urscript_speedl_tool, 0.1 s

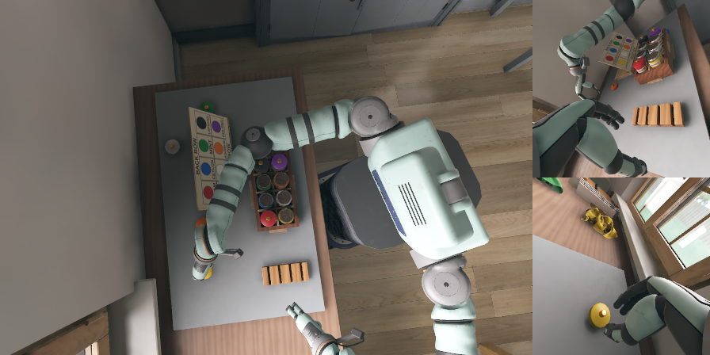R -179 993 -127, 1 100 1, -53 1 -85, 24, tips 13 21 104, 18 57 105, 3 57 105. L 103 940 -252, 0 100 -1, 79 0 -61, 59, tips 13 -3 105, 18 -75 105, 3 -75 105. Base. Camera 1105, 0 99 14, 100 0 0

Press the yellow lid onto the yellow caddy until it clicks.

speedl(in_tool([0.001, 0.087, 0.114, -0.01, -0.04, 0.12]), a=5) # right
rq_move(179) # right
set_thumb([0.000, 0.000, 0.000]) # right
set_index([0.000, 0.000, 0.000]) # right
set_middle([0.000, 0.000, 0.000]) # right
speedl(in_tool([0.000, 0.000, 0.000, 0.00, 0.00, 0.00]), a=5) # left
rq_move(67) # left
set_thumb([0.000, 0.000, 0.000]) # left
set_index([0.000, 0.000, 0.000]) # left
set_middle([0.000, 0.000, 0.000]) # left
set_base([0.000, 0.000, 0.00])
